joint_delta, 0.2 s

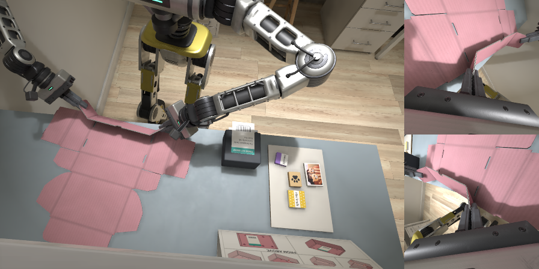R joints 93 70 -114 114 118 -42 -10, 388 -181 879, 7 64 -76, 59 -64 -49, 3. L joints 100 61 -124 123 100 -28 19, 374 116 879, 14 -64 -76, -53 -69 49, 3. Torso joints 386. Base. Camera 657 304 1586, -39 -7 -92, -30 95 5

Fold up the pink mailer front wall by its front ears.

R428562536515583548294497 L426561533516551565301498 B500500500
